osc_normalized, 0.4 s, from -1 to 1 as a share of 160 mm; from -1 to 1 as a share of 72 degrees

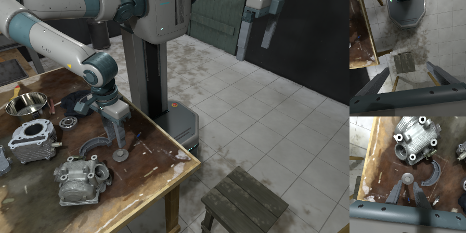R 469 -531 85, 0 0 -100, -98 -21 0, 38. L 616 -73 310, 0 0 -100, 0 100 0, 128. Camera 968 -717 633, -56 49 -67, 65 76 1

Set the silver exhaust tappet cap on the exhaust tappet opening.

[-0.001, 0.002, -0.264, 0.001, 0.002, -0.013, 0.40, 0.000, 0.000, 0.000, 0.000, 0.000, 0.000, -1.00]
